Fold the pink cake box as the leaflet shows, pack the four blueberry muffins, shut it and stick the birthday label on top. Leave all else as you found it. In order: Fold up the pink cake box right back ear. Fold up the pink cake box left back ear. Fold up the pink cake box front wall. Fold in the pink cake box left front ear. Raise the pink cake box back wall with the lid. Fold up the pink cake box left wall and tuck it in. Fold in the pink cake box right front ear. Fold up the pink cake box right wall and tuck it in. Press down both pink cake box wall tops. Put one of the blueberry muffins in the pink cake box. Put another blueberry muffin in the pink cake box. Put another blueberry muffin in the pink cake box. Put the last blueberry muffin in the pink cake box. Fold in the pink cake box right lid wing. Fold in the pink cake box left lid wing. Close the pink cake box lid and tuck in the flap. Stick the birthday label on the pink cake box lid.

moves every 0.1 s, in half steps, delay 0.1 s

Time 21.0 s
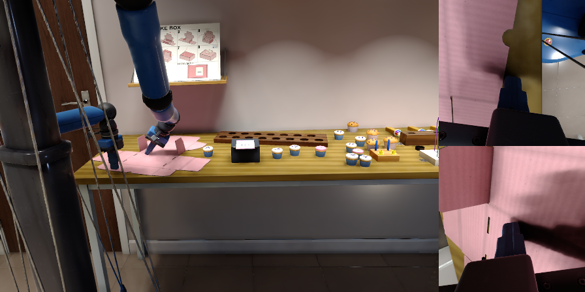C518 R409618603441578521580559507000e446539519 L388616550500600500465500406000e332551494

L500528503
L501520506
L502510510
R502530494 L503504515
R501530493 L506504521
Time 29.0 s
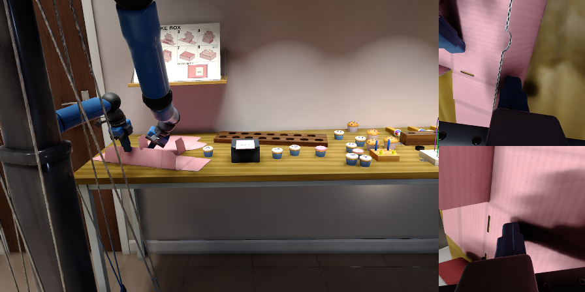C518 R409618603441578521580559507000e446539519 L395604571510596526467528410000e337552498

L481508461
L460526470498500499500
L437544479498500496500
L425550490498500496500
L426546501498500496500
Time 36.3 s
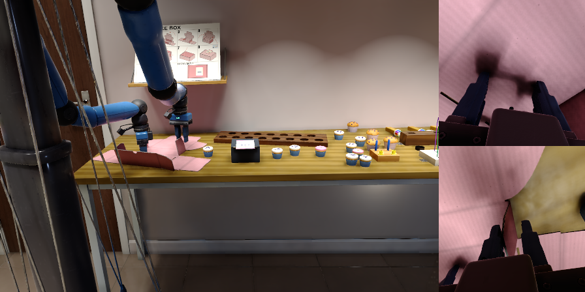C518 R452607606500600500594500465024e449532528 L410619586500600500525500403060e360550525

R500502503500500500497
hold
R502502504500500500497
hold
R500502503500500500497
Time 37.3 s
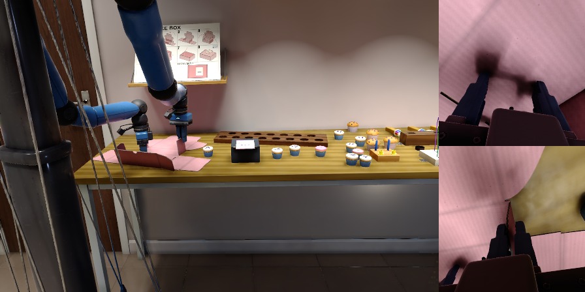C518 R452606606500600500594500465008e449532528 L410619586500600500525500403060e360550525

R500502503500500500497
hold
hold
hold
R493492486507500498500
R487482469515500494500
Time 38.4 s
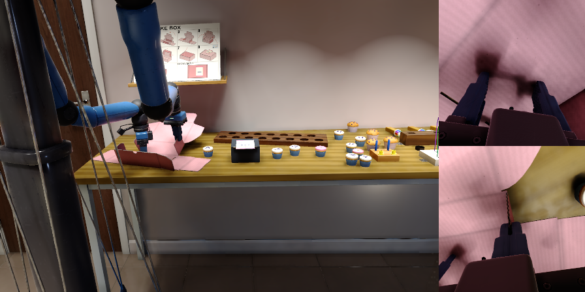C518 R447601594509597522593500464003e445547502 L410619586500600500525500403060e360550525

R481518451514500496500
R482526453514498496500
R482534456514498496500
R484540460514500496500
R487542466512500495500
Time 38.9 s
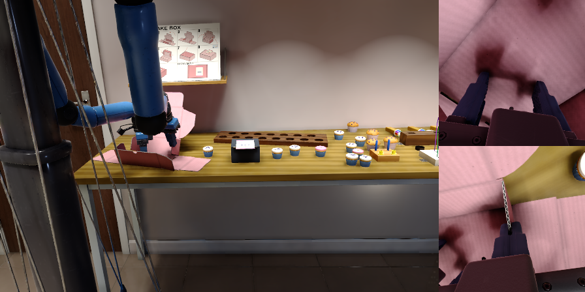C518 R443606582515591538593500464003e445552481 L410619586500600500525500403060e360550525

R491532480507498498500
hold
hold
hold
R500516500
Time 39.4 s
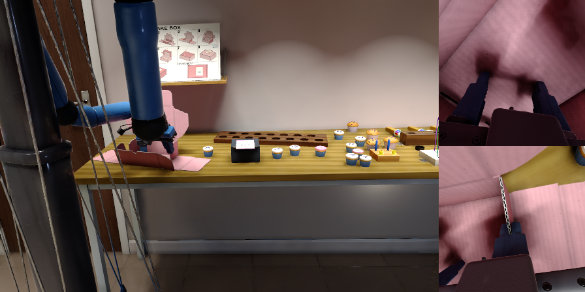C518 R442609580516589542593500464002e446553477 L410619586500600500525500403060e360550525

R498524499493500502500 L497520497
R500530500 L499502502
R500530503493498502500 L501478506500500500460
R502530501 L499442504508496496460
L494418495515492494460
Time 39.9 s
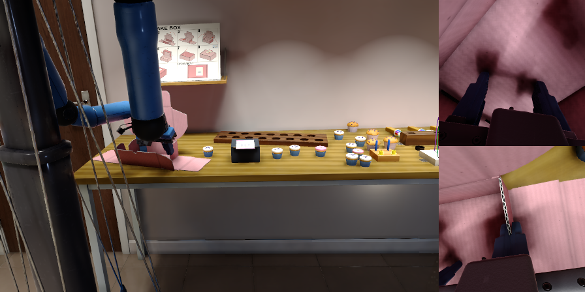C518 R441611579515590541593500464003e446553477 L410615586501600501525501403060e359551523

L490412484516490493500
L486416476514490493460
L479444454508494496465
L472476430506496499500
L467498418
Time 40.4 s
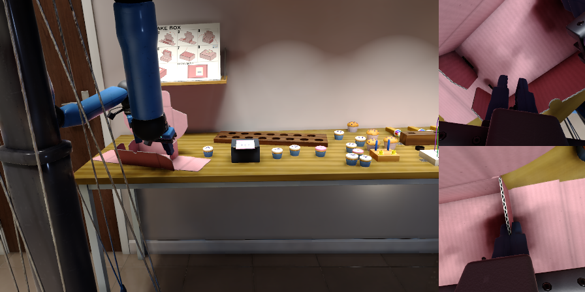C518 R441611579515590541593500464003e445553477 L405595574505599515533512407000e348553510

L467512418
L474536434
L485556459
L497550495
L508530525
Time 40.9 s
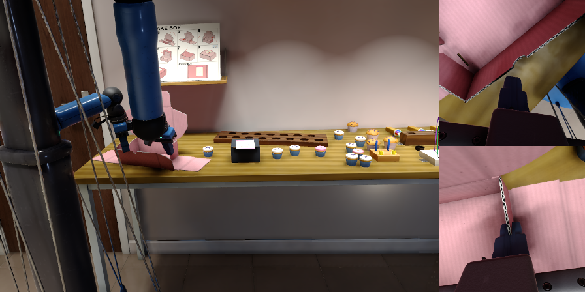C518 R441611579515590541593500464003e446553477 L399604559505599515533513407000e336552499

L515512538
L509500536
L474494512497492500500
L438492490494484501500
L427492497492476501500
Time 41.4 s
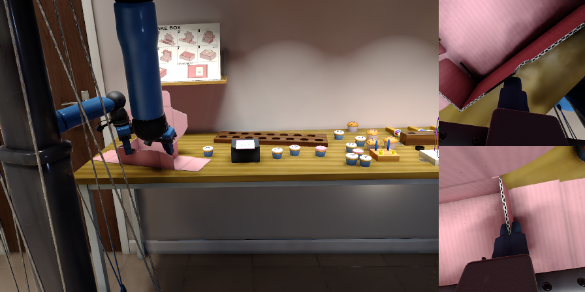C518 R441611579515590541593500464003e445553477 L396604564505599514537511408000e337552498

L431494518489470501500
L433496530487466503500
L433496533487466503500
L434496541489466501500
L435498553490466502500
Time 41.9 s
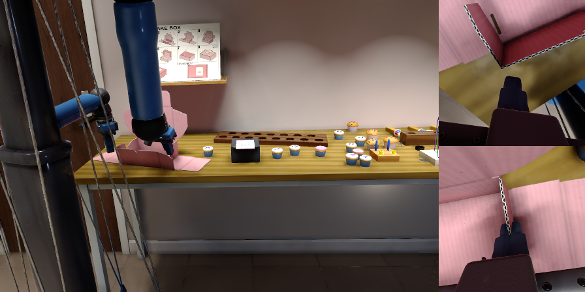C518 R441611579515590541593500464003e445553477 L375602570502600504565502424000e340552496

L440504569493468502500
L447508586496470502500
L453512594499472502500
L458514598499472502500
L459512599499474502500
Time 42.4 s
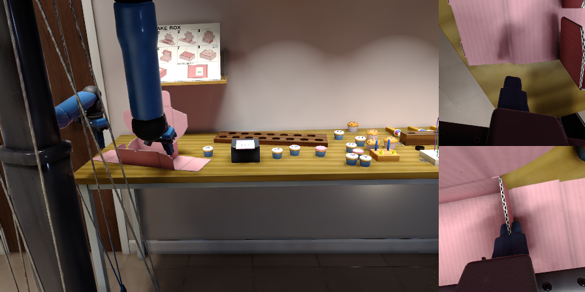C518 R441611579515590541593500464003e446553477 L362604588501600500582499443000e347553513

L459512599500474503500
L460518594502476501500
L464526587502478501500
L477544559500484500500
L491556529
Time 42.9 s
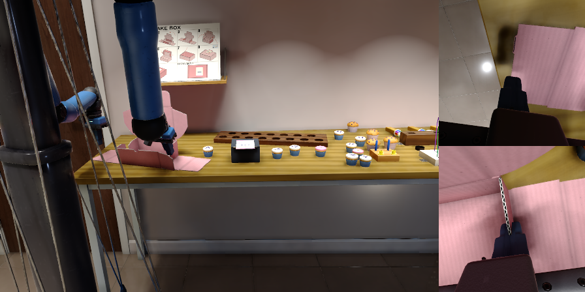C518 R441611579515590541593500464003e446553477 L351609612500600500593500463000e347549534

L498542512
L502516504502500501500
hold
hold
L502520504
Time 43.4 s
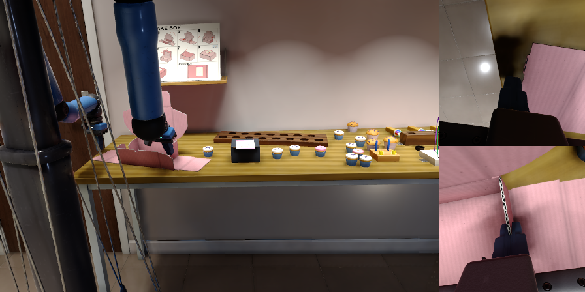C518 R441611579515590541593500464003e446553477 L350615614500600500594500465000e347549535

L503534503
L504528501497498500500
L504516501
L509508502500500500500
L513506500
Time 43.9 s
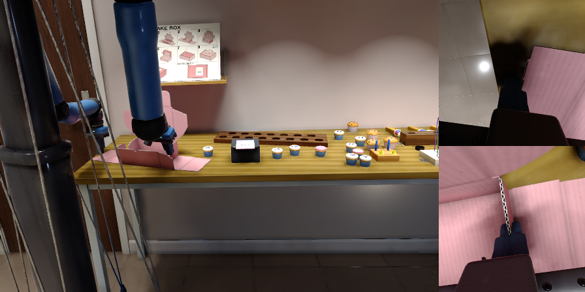C518 R441611579515590541593500464003e446553477 L351620613500600500594500465000e347549535

L515506497
L515504497
L516494500495500488500
L516482500491502477500
L517478498489502470500
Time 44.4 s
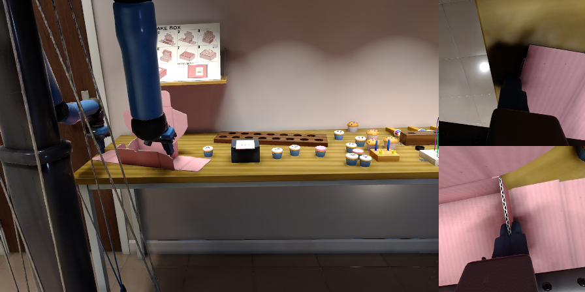C518 R441611579516590541593500464003e445553477 L352618612506600498594493465000e346549535

L517480498487500466500
L521482497485500464500
L524482496487500466500
L531478494489500475500
L535476493493502486500
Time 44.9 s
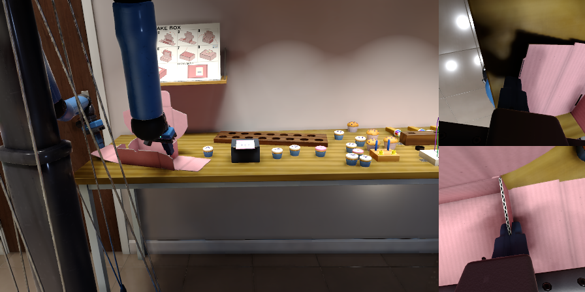C518 R441611579516590541593500464003e446553477 L354612612531594489589467467000e343547540

L539478491496500492500
L545486490498500496525
L546490489
L545490490498500496540
L528480497503498497536
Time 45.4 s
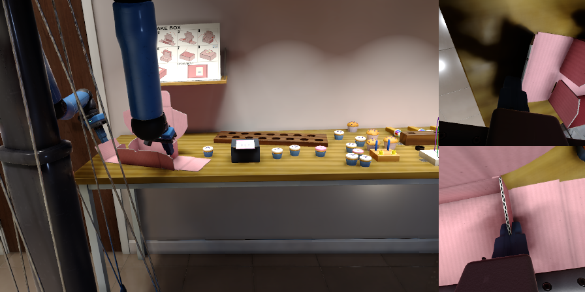C518 R441611579515590541593500464003e446553477 L363605608534593487587463467012e345548537

L517470501508496499536
L524464499514494499500
L536460494517494498522
R503524503493500502500 L546464492516494500500
R502520504490500502500 L550472490514494499500
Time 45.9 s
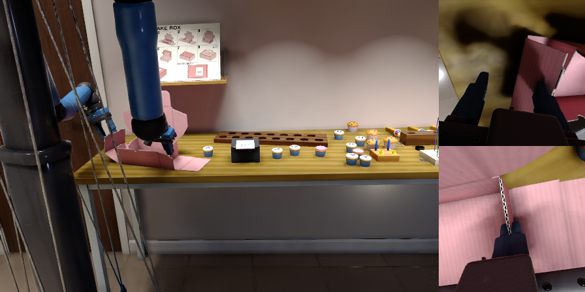C518 R441611579515590541593500464003e445553477 L370595606535593499588466467070e347551527

R503514505489498504500 L556482489515494497500
R502508507 L558490486517494498500
R502504510492500504500 L560498485516494500500
R502502510492500504500 L560504485514496499500
R504502508 L558512483513496497500
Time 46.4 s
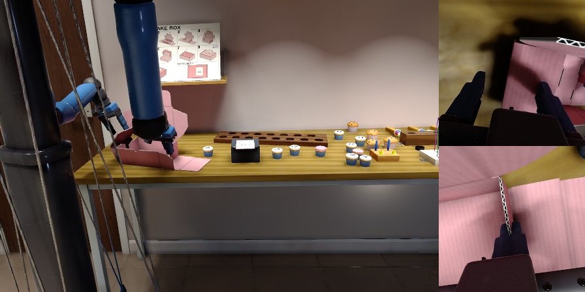C518 R441610579514593535593500464003e445552480 L385591602536592516590471467070e348553515

L552516484511498499500
L532512490508498499500
R501506506 L510506498503500500500
hold
hold
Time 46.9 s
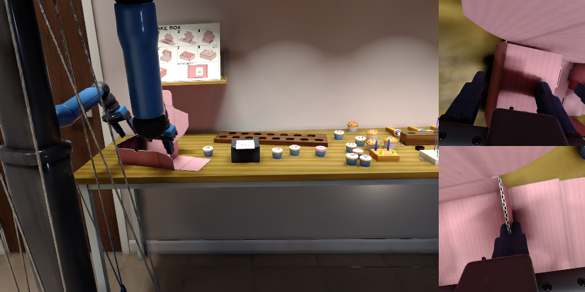C518 R442610580513593534593500464003e445552481 L394593599536590523590472466070e347553511

L514514502504500501503
L528524500507500501500
L527528499507500504500
L518528497507500504500
L513532497506500502500
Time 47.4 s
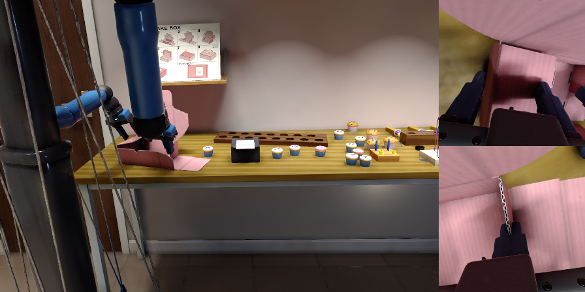C518 R441610580513593534593500464003e445552481 L398598598535590527590475465073e346553509

L508532499506500502497
L504532498506498502500
L501532498509498502489
L499530502511498509500
L503534500508500512491
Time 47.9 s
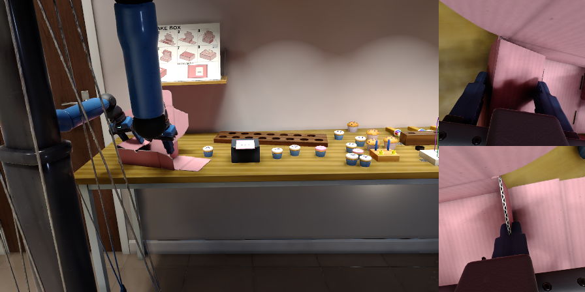C518 R441610580513593534593500464003e445552481 L399605598532588535592481465062e345553506

L500530503510500513500
L502528501510500513490
L499524502507500514500
L497526503503500513490
L493530505501500511490
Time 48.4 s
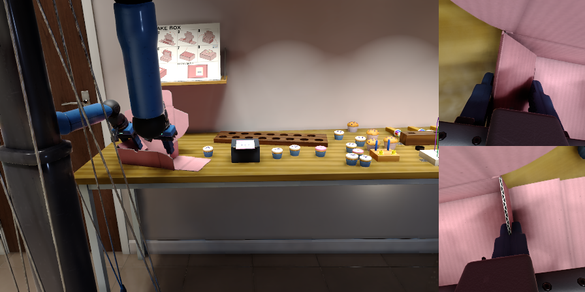C518 R441610580513593534593500464003e445552481 L398609598521588543593496464047e344553505

L492534504501500508490
L489536504499498507490
L488538505498498509500
hold
hold
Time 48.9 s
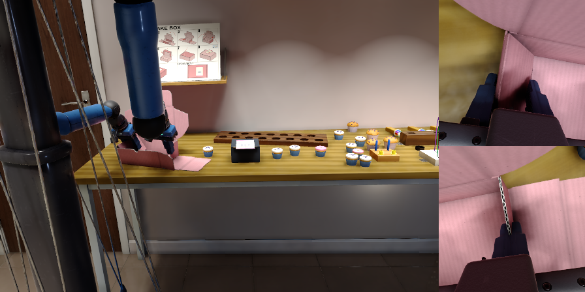C518 R442610580513593535593500464002e445552481 L397610599521587544593497463041e344553505

hold
L492532504498498509494
hold
hold
L495528503499500507500
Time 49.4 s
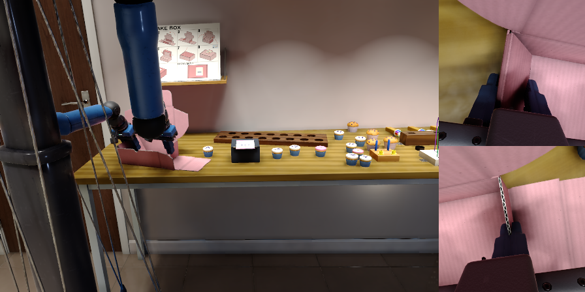C518 R442610580513593535593500464002e445552481 L396611599520588544593497464037e344553505

hold
L495526503499498507490
L493514502498498509490
L495498503499500510490
L492494504501500511490
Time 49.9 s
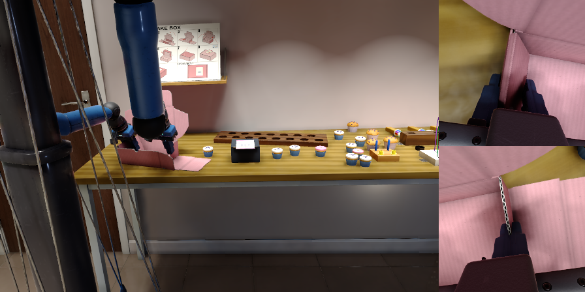C518 R442610580513593534593500464002e445553481 L396612599519588543593498464030e344553505

L489494507504500511490
L486498507502500510490
L485502508501500506490
L486504507501498506490
L488504505502498507490
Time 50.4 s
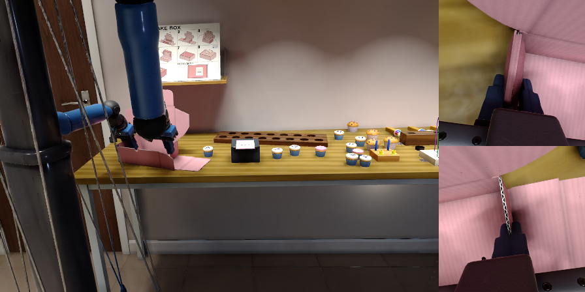C518 R441610580512593535593501464003e445552481 L394610600518588543593499464021e344553505

L492502504
hold
hold
L495502503502500507493
hold
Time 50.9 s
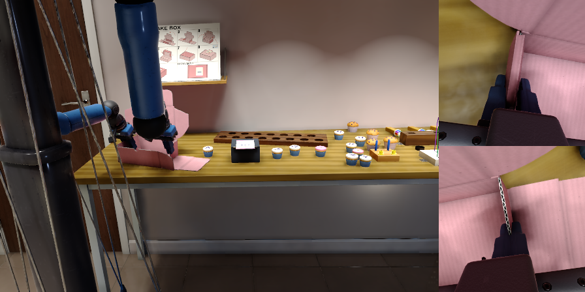C518 R441610580512593535593501464003e445552481 L394610600518588543593499464018e344553505

hold
L497500503502500504510
L502500501500500500511
L506504499
L507516498
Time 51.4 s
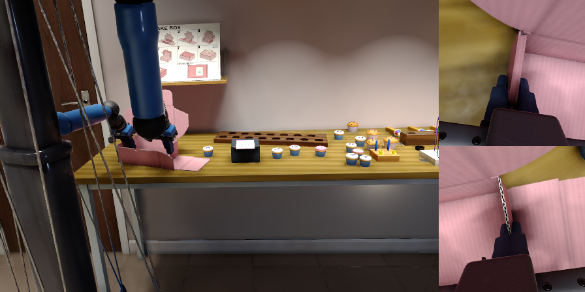C518 R441610580513593535594501465002e445552481 L394611600517588544593500464028e344553505

L506528499
L503522500500500500497
hold
L504510498497500500500
hold
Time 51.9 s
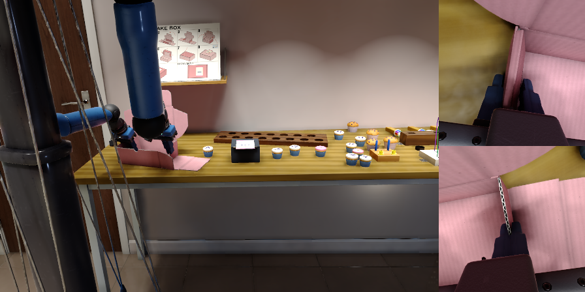C518 R441610580513593534593500465002e445552481 L394614600517588544593500464025e344553505

hold
hold
L503502500500500503490
L500500503502500507490
L497500503502500504490
L496502505500500500500
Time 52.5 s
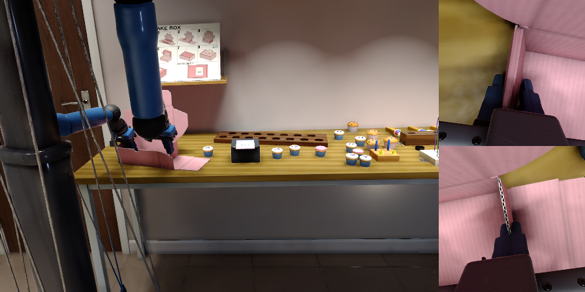C518 R441610580513593534594500465002e445552481 L394614600515588545593502464024e344553505

hold
L499502502499500502496
hold
L500500503500500503500
hold
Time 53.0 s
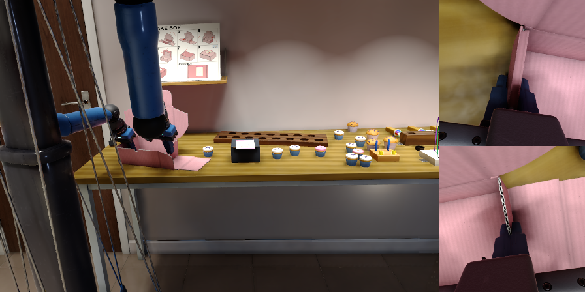C518 R441610580513593534593500465002e445552481 L393614600516588544593501464015e344553505

hold
hold
L500502500
L500500497
hold
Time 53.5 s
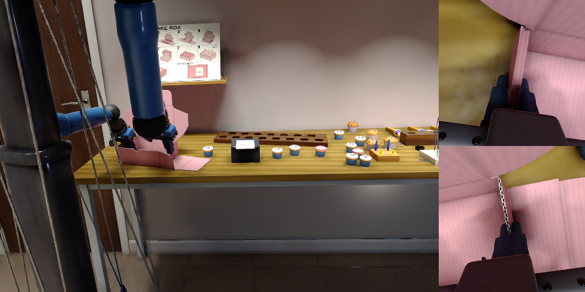C518 R441610580513593535593500464002e445552481 L393614600516588544593501464015e344553505

hold
hold
L503500500498500499511
L507502498
L510502498
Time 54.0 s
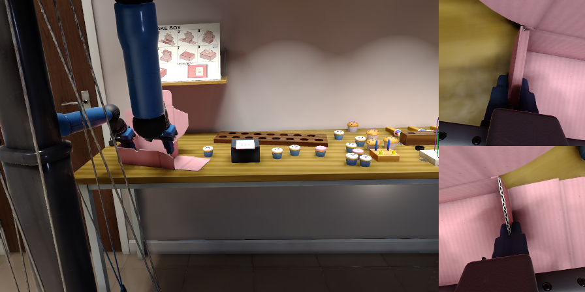C518 R441610580513593535593500464002e445552481 L393614599516588544594500465015e344553505

L510502498
L511500499500502500500
hold
hold
hold
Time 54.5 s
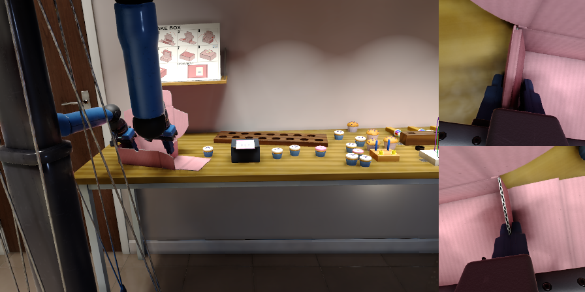C518 R441610580513593535593500464002e445552481 L395614599516588544593500464026e344553505

hold
hold
L500500503500500503490
L497498503503500505490
L493498505502500504490
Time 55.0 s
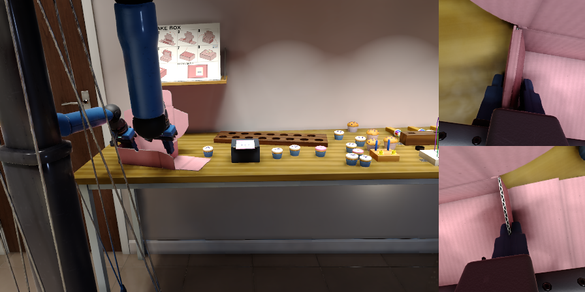C518 R442610580513593535593500464002e445552481 L394614599515588545593502464022e344553505

L495500503498500499490
L495502503
hold
hold
hold
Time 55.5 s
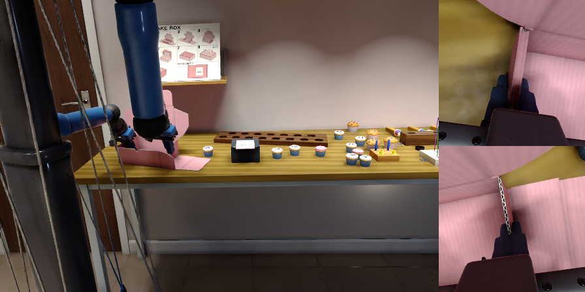C518 R442610580513593535593500464002e445552481 L394614600516588544593501464014e344553505

hold
L497500500502502501496
L497500500502502501508
hold
hold
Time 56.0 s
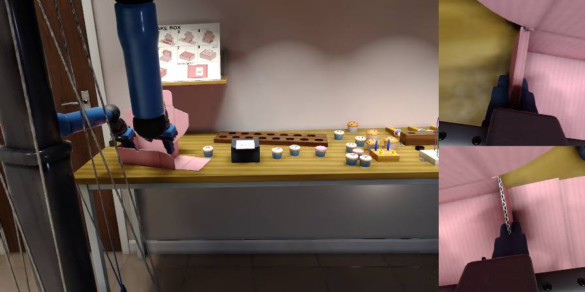C518 R442610580513593535593500464002e445552481 L393614600516588545593501464014e344553505

L497512497
L495524496498500499500
L495532493
L494540492497502500500
L494540492
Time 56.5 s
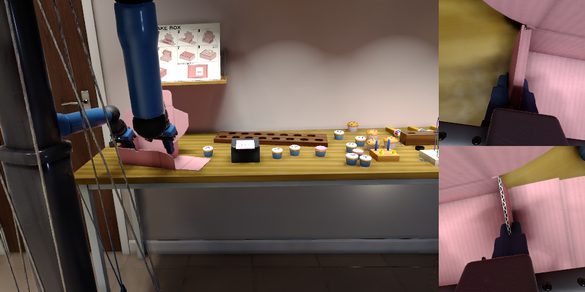C518 R442610580513593535593500464002e445552481 L393616599516589543594500465014e345553506

hold
hold
hold
hold
hold
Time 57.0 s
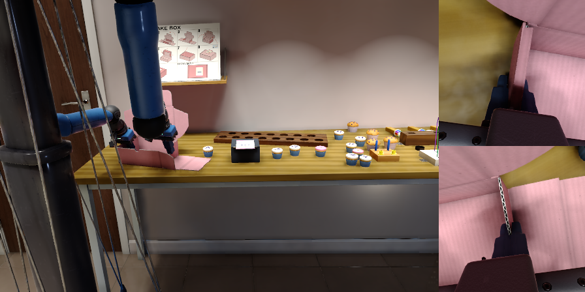C518 R442610580513593535593500464002e445552481 L393616599516589542594500465013e345553506

hold
hold
L495534496
L495536496
L495538496
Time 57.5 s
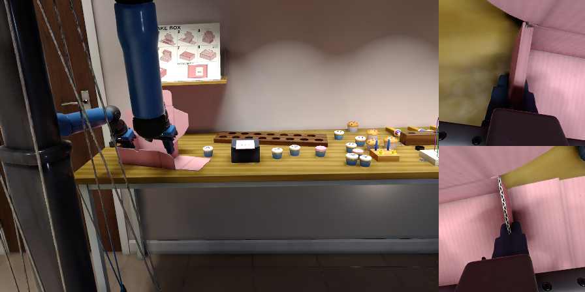C518 R442610580513593535593500464002e445552481 L393616599515589542594500465014e345553506

L495540496
hold
hold
hold
hold
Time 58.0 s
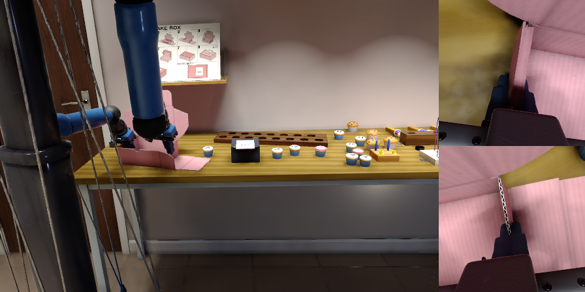C518 R442610580513593535593500464002e445552481 L393617599515590542594500465014e345553506

hold
hold
hold
hold
hold
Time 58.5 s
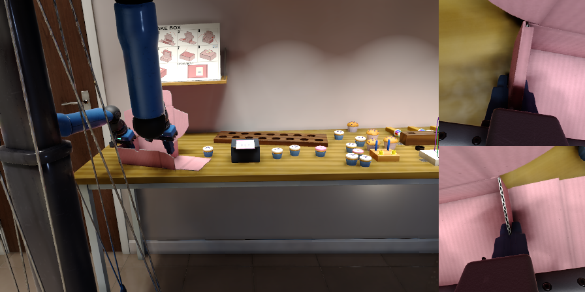C518 R442610580513593535593500464002e445552481 L393617599515590541594500465014e345553507

hold
hold
hold
hold
hold
